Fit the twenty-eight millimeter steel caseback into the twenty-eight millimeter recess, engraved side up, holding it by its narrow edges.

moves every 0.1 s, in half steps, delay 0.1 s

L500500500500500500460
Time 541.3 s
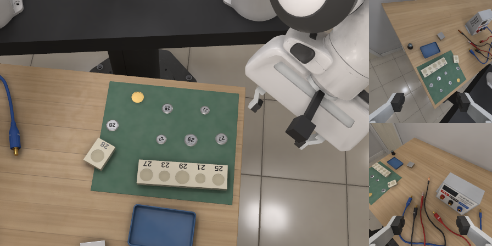C568 R375677339540566436414501448080e413623473 L542677318449580468421471554080e503629435

L492506503498502499460
L477512509498504499460
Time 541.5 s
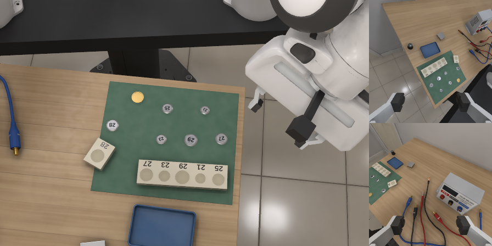C568 R376677339540566436414501448080e413623473 L542677318449580468421471554080e503629435

L461522514498506496500
L452530519497508495464e474522530
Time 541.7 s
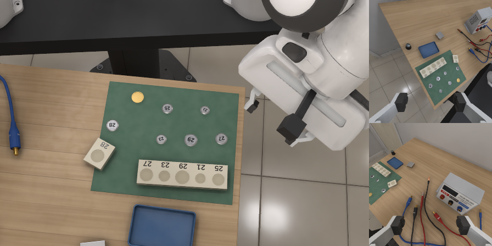C568 R375677339540566436414501448080e413623473 L539679320449580469422472556059e502630437

L437536524497510495500e469528542
L426542531495512493500e470530550
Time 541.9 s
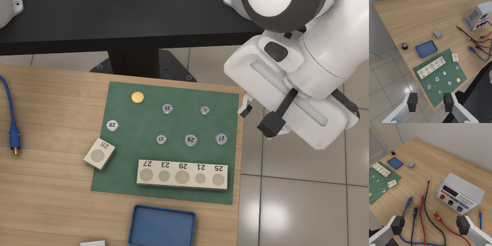C568 R376677339540566436414501448080e413623473 L535681321449580469423474558040e500632440

L420548531495512493500e470532556
L416552533495512493500e473534556
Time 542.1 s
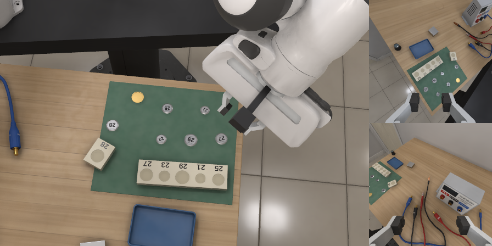C568 R376677339540566436415501448080e413623473 L524687325450581470426477563034e496635445

L416554533495510493500e477534557
L417554534495510496500e481534555
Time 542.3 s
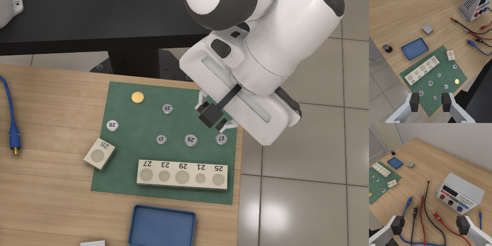C568 R376677339540566436415501448080e413623473 L517692328451582471427480566034e493639452

L419556533495512496500e485534551
L420558531495512493500e488532548
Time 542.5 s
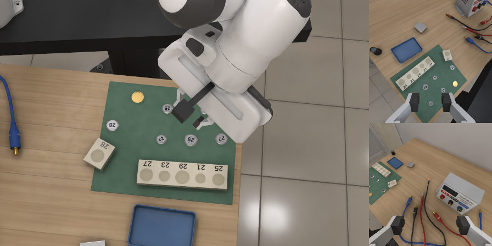C568 R376677339540566436415501448080e413623473 L506699332451582471430483570034e491643458

L420558531495512493500e491532547
L420560531497510495500e492534543
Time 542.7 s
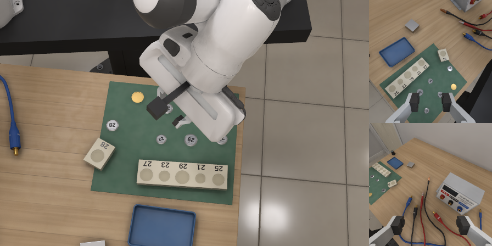C568 R375677339540566436414501448080e413623473 L497705335452583472433486573034e490646463

L423564531497510495500e493534539
L424566530494512495500e494534534
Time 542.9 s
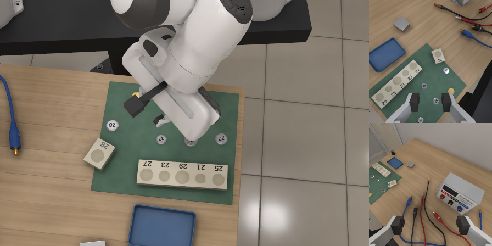C568 R376677339540566436414501448080e413623473 L491710338453584473435488575034e488650467

L428568528494512495500e492536530
L431572528494510495500e492536525
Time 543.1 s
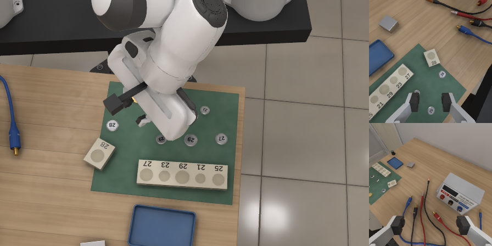C568 R376677339540566436414501448080e413623473 L480720342454584473439491579034e488654471

L441572526495512493500e491536516
L455568519497512495500e489534509
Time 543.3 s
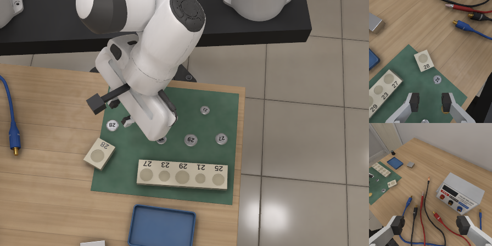C568 R376677339540566436414501448080e413623473 L473728345454585474442494581034e487658474

L470560511495510496500e490532502
L481550507495510496500e492526501
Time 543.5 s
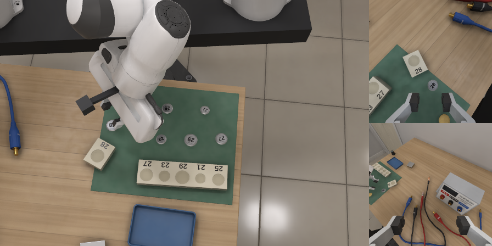C568 R376677339540566436414501448080e413623473 L468735347455586475446496584034e486662475

L492536503495508496500
L497524500497506497500
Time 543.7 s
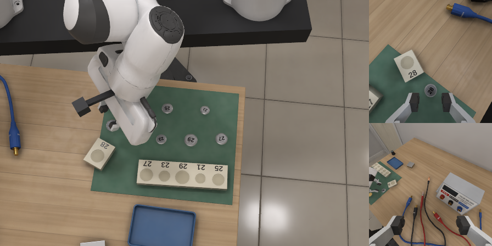C568 R376677339540566436414501448080e413623473 L467740347456586475449499586034e484665475

L500512500
L500504500
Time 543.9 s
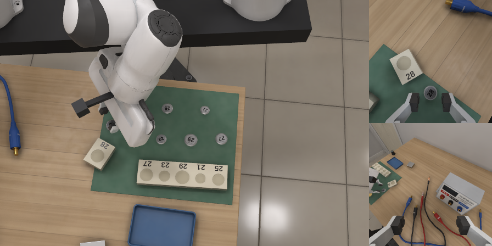C568 R375677339540566436414501448080e413623473 L466742347456586475450500587034e484666475

hold
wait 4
L500506500
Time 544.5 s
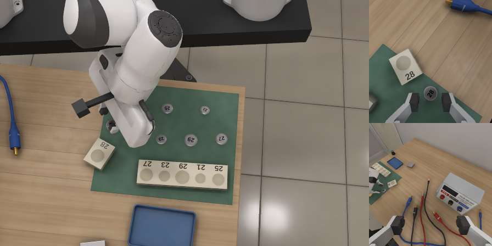C568 R376677339540566436414501448080e413623473 L466743347456586475450500587034e484666474

L500514500
L501522498
